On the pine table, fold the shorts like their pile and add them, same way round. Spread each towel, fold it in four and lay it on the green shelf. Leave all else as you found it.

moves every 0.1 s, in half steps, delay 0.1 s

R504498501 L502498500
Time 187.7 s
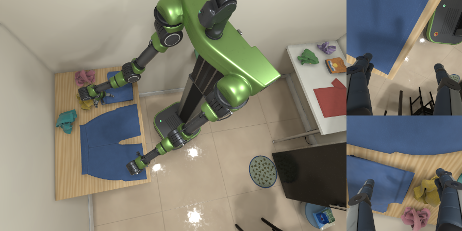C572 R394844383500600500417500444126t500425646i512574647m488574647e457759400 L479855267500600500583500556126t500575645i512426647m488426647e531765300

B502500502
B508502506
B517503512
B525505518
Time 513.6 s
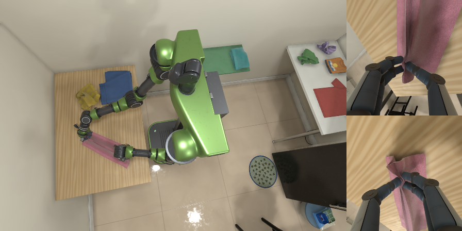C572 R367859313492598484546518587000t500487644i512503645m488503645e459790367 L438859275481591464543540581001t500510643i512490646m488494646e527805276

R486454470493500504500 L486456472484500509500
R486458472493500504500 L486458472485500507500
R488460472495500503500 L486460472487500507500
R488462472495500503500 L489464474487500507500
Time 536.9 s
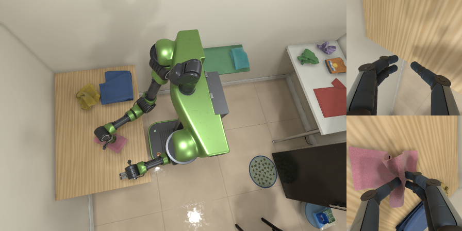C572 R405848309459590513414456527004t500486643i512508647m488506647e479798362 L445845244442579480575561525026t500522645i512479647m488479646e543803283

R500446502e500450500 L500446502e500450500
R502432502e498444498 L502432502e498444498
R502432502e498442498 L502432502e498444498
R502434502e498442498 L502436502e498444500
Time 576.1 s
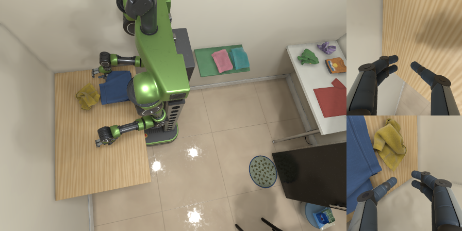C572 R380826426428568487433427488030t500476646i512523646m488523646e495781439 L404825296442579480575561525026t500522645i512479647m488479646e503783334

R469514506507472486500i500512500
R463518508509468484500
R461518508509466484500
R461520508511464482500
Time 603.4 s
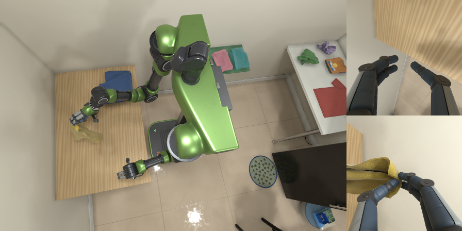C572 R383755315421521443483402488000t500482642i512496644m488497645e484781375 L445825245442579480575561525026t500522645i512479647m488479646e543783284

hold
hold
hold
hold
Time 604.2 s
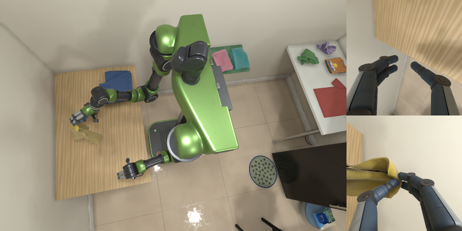C572 R383755315421521443483402488000t500482642i512496644m488497645e484781375 L445825245442579480575561525026t500522645i512479647m488479646e543783284

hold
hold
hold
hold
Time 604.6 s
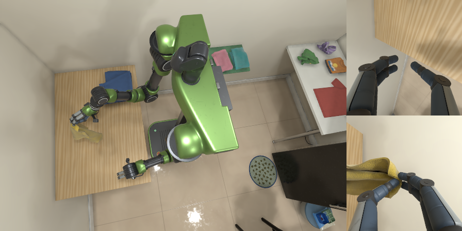C572 R383755315421521443483402488000t500482642i512496644m488497645e484781375 L445825245442579480575561525026t500522645i512479647m488479646e543783284

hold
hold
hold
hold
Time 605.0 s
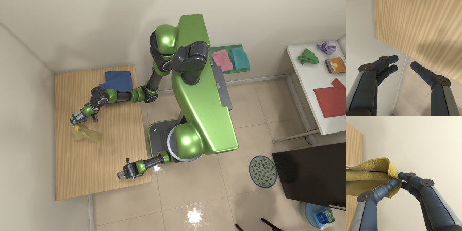C572 R383755315421521443483402488000t500482642i512496644m488497645e484781375 L445825245442579480575561525026t500522645i512479647m488479646e543783284

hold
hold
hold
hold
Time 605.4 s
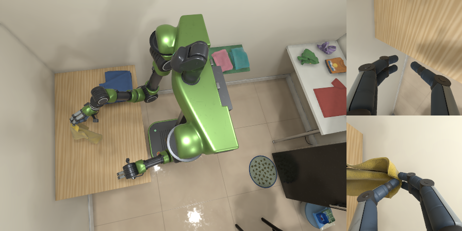C572 R383755315421521443483402488000t500482642i512496644m488497645e484781375 L445825245442579480575561525026t500522645i512479647m488479646e543783284

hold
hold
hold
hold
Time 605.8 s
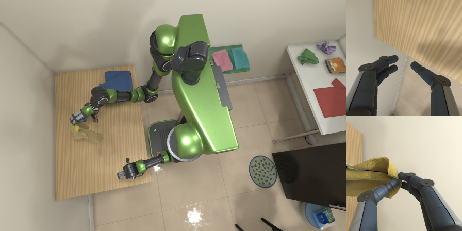C572 R383755315421521443483402488000t500482642i512496644m488497645e484781375 L445825245442579480575561525026t500522645i512479647m488479646e543783284

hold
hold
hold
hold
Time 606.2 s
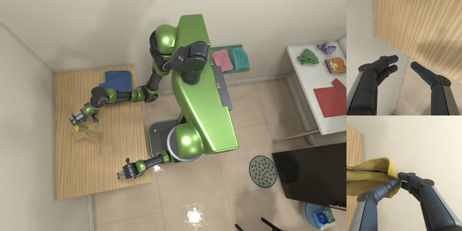C572 R383755315421521443483402488000t500482642i512496644m488497645e484781375 L445825245442579480575561525026t500522645i512479647m488479646e543783284

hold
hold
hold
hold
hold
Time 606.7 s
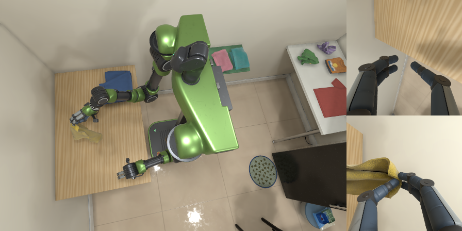C572 R383755315421521443483402488000t500482642i512496644m488497645e484781375 L445825245442579480575561525026t500522645i512479647m488479646e543783284

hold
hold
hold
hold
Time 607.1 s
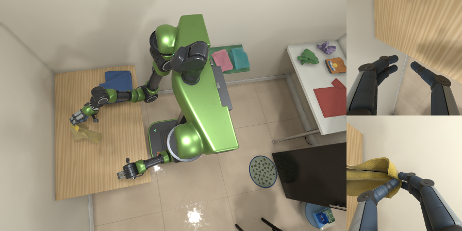C572 R383755315421521443483402488000t500482642i512496644m488497645e484781375 L445825245442579480575561525026t500522645i512479647m488479646e543783284

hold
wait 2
R502502502 L492496510509496504500t500502500i500498500m500498500
R502506502 L481494518518494511500
R502510502 L471492526526490515500
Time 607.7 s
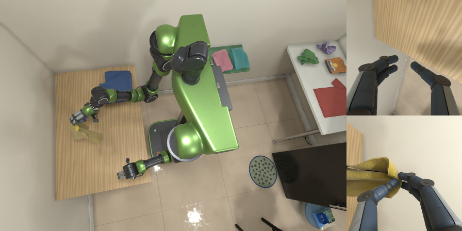C572 R383756315421521443483402488000t500482642i512496644m488497645e484781375 L444825245442579481574561526027t500523645i512479647m488479646e543783284

R502512502502500498500 L467492531530490518500
R502512502 L464490536533488520500
R502514502 L463490540537488519500
R502514502 L460490543537488521500
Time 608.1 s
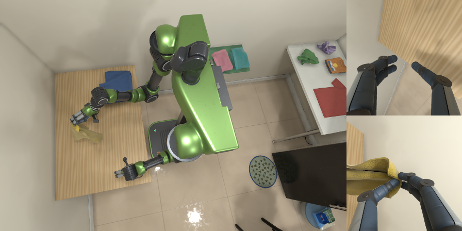C572 R383757316421522443482402488000t500482642i512496644m488497645e485781375 L439824250436576489567563540030t500524645i512477647m488477646e541783284

R502516502502500498500 L458490545539486521500
R502516502 L457492548539486523500
R502516502 L455492552541486522500
R502516502502500500500 L454494556542486524500
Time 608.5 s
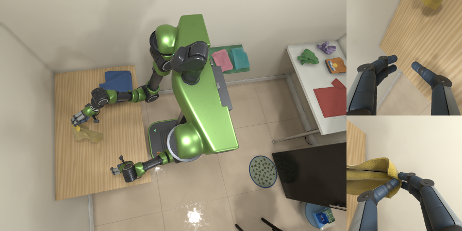C572 R383760316421523443481403487000t500482642i512496644m488497645e486782376 L432823257428569499556560557030t500524645i512477647m488477646e540784284

R504516501 L453494558542486524500
R504516499502500498500 L453496560542486524500
R502516500 L451496563542486524500
R502516500502500498500 L452496565542486524500
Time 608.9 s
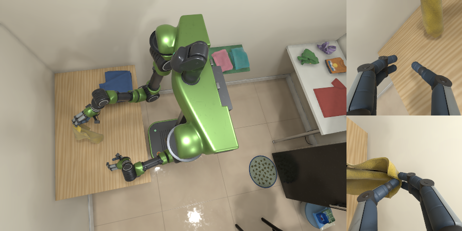C572 R383763316421524443481403486000t500482642i512496644m488497645e487782376 L425822265420560506546553572030t500524645i512477647m488477646e540784283

R502516502 L452498565542486524500
R502516502502500498500 L452498567541486522500
R502516502 L453498569541486522500
R502514502 L453498569539486523500
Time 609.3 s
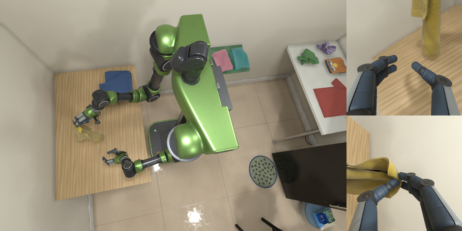C572 R383766315422525443480403485000t500482642i512496644m488497645e487782377 L415821277412546512532537587030t500524645i512477647m488477646e541784282

R502514502 L455500570537486521500
R502514502502500498500 L457500568535488520500
R502514502 L459500568535488520500
R502512502 L460500565533490520500
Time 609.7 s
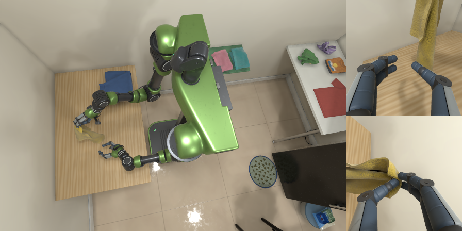C572 R383768315422526444479404485000t500481642i512496644m488497645e488782377 L407821288406532513521521595030t500524645i512477647m488477646e539784280

R502510502 L465500560530490516500
R502506502 L476500542521492512500
L488500523
hold
